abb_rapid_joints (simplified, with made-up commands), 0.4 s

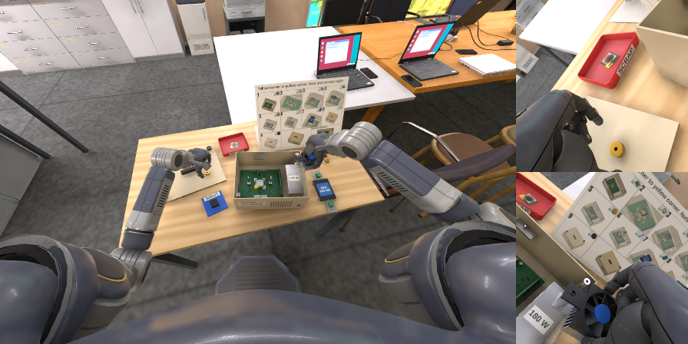R joints 66 64 -89 113 45 -70 37, 479 -210 169, 0 0 -100, 98 18 0, 33, tips 16 14 125, 16 79 125, 6 46 63, -10 43 56, -22 42 50. L joints 56 27 -65 92 27 -67 -3, 524 211 55, 0 0 -100, -96 27 0, 41, tips 15 -8 124, 15 -85 126, 6 -43 74, -10 -40 66, -21 -39 60. Torso joints 585. Base. Head -2 57. Camera 103 -3 673, 54 -2 -84, -3 -100 0
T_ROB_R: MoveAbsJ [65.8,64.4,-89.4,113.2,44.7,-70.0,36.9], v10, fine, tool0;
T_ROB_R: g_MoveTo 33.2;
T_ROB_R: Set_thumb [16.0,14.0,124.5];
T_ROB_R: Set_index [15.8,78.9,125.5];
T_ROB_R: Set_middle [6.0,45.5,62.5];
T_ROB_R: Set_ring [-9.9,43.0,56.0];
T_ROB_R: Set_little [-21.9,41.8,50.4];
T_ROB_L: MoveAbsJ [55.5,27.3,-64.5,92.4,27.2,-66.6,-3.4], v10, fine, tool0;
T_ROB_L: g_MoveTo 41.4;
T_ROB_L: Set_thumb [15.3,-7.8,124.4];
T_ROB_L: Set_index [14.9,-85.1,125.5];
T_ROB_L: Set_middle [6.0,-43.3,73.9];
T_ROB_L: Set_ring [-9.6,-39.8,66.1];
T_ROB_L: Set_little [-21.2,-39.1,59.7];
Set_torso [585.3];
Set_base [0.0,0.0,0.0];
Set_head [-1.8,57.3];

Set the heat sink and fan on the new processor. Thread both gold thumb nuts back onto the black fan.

T_ROB_R: MoveAbsJ [46.2,61.0,-89.0,114.2,31.8,-82.8,58.2], v300, fine, tool0;
T_ROB_R: g_MoveTo 17.9;
T_ROB_R: Set_thumb [18.4,44.0,117.5];
T_ROB_R: Set_index [18.1,49.2,117.6];
T_ROB_R: Set_middle [6.0,45.6,62.4];
T_ROB_R: Set_ring [-10.0,42.8,55.9];
T_ROB_R: Set_little [-21.4,41.3,50.7];
T_ROB_L: MoveAbsJ [55.7,27.1,-64.6,92.4,27.2,-66.5,-3.5], v10, fine, tool0;
T_ROB_L: g_MoveTo 34.3;
T_ROB_L: Set_thumb [15.4,-14.6,124.5];
T_ROB_L: Set_index [15.0,-77.8,125.5];
T_ROB_L: Set_middle [6.0,-43.3,72.4];
T_ROB_L: Set_ring [-9.5,-40.8,64.8];
T_ROB_L: Set_little [-21.3,-39.1,58.4];
Set_base [0.1,-0.1,0.0];
Set_head [-1.8,57.2];
